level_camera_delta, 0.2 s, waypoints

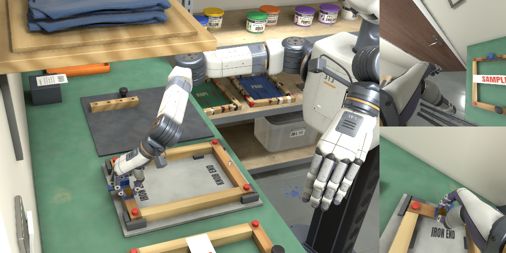R -133 862 945, 0 100 -1, -99 0 -10, 15, tips 15 32 124, 23 60 125, 6 65 125, -10 43 56, -22 42 51. L 265 513 610, 0 100 0, 59 0 81, 96, tips 15 12 123, 21 -106 124, 4 -106 125, -13 -107 122, -28 -104 102. Base. Camera 924, 3 56 83, 100 -5 0

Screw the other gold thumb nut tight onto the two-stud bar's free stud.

R500500504500508500486t507527489i498485494m499485494r500500500l500500500 L500499501500502500500 B500500500
